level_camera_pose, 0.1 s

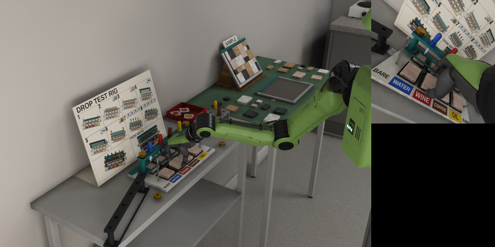R -35 941 1465, -3 99 10, -83 -8 56, 39, tips 15 19 124, 24 73 125, 7 73 125, -10 43 56. Base. Camera 972, 0 47 88, 100 0 0
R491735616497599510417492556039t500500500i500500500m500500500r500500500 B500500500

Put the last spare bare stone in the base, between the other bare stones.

R491736617497600509418492557024t501517496i499490498m500492498r500499501
